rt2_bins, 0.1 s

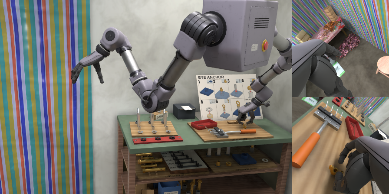R 177 -545 34, 0 0 -100, 71 70 0, 9, tips 16 29 109, 22 63 110, 5 43 74, -11 40 66, -27 37 60. L 507 353 383, 5 0 -100, -68 -73 -4, 96, tips 15 12 123, 26 -105 124, 5 -106 125, -16 -106 122, -40 -102 103. Base. Camera -596 1169 704, 65 -70 -28, -73 -69 3

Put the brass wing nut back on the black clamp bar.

0 128 128 124 128 128 122 232 128 128 128 128 128 128 128 128 128 128 128 128 128 128 128 128 128 128 128 128 128 0 128 128 128 128 128 128 128 128 128 128 128 128 128 128 128 128 128 128
